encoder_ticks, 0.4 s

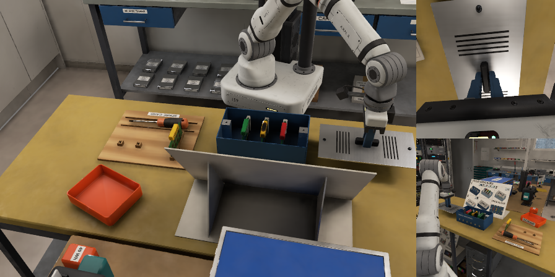R joints -54 33 80 0 67 129, 420 485 955, 1 0 -100, -97 -26 -1, 14. Torso joints 399. Camera 1295 542 1712, -62 -40 -67, -49 87 -7
1439,2418,2958,2045,2813,3512,14,399

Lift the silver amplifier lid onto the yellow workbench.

1440,2446,3002,2046,2741,3511,0,399
